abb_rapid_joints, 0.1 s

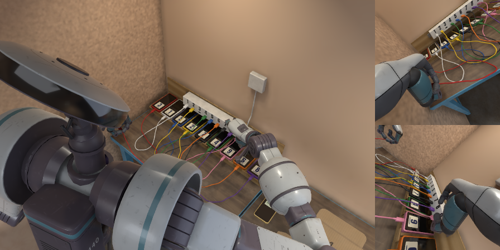R joints 31 53 -36 114 55 -33 -17, 651 -185 153, 44 15 -89, 53 75 39, 17, tips 24 31 134, 25 85 135, 9 54 93. L joints 2 30 7 123 40 -74 -9, 517 326 86, 5 -2 -100, -94 35 -5, 0, tips 24 -47 132, 28 -66 135, 9 -54 86. Torso joints 553. Base. Camera -256 -379 1177, 62 29 -72, 41 -91 -1
T_ROB_R: MoveAbsJ [31.3,53.2,-36.0,113.7,55.5,-33.1,-17.2], vmax, fine, tool0;
T_ROB_R: g_MoveTo 17.5;
T_ROB_R: Set_thumb [24.0,31.5,133.5];
T_ROB_R: Set_index [25.3,84.6,135.4];
T_ROB_R: Set_middle [8.5,54.2,92.7];
T_ROB_L: MoveAbsJ [2.3,29.9,7.0,123.0,39.8,-74.2,-8.6], vmax, fine, tool0;
T_ROB_L: g_MoveTo 0.0;
T_ROB_L: Set_thumb [24.3,-47.3,132.4];
T_ROB_L: Set_index [28.0,-65.9,135.3];
T_ROB_L: Set_middle [8.6,-54.3,85.8];
Set_torso [553.3];
Set_base [0.0,0.0,0.0];

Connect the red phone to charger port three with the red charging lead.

T_ROB_R: g_MoveTo 17.3;
T_ROB_R: Set_thumb [24.1,31.6,133.5];
T_ROB_R: Set_index [25.1,84.8,135.2];
T_ROB_R: Set_middle [8.6,54.0,92.2];
T_ROB_L: MoveAbsJ [2.7,30.4,7.3,124.4,40.1,-75.6,-7.5], vmax, fine, tool0;
T_ROB_L: Set_thumb [24.6,-49.6,131.4];
T_ROB_L: Set_index [28.5,-62.9,133.4];
T_ROB_L: Set_middle [8.5,-54.2,86.3];
Set_base [-0.1,0.0,0.0];
